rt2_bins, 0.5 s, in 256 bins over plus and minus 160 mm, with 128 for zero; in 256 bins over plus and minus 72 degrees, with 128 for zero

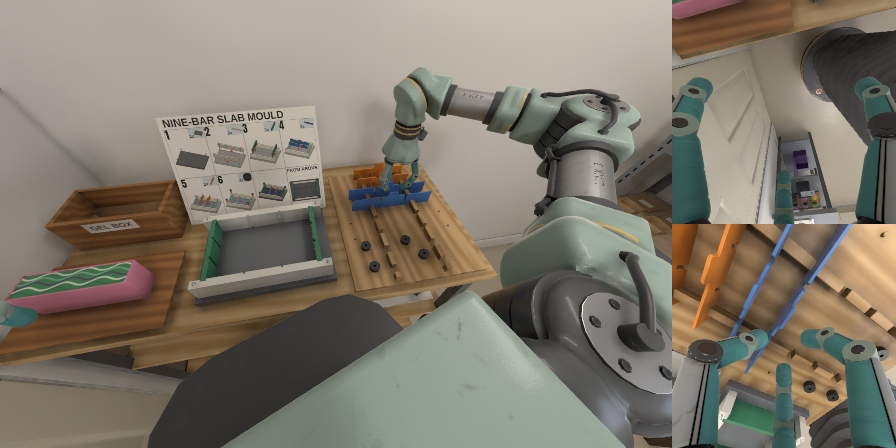R 460 -423 116, 0 1 -100, -97 26 0, 39, tips 0 -27 147, 24 14 147, -24 13 147. L 314 301 300, 0 0 -100, 0 -100 0, 142, tips 0 82 147, 71 -41 147, -71 -41 147. Base. Head -28 50. Camera 92 -37 541, 56 -30 -77, -47 -88 0

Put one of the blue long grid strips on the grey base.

0 128 122 121 128 128 126 186 128 128 128 128 128 128 128 128 128 128 128 128 128 128 128 0 128 128 128 128 128 128 128 128 128 128 128 128 128 128
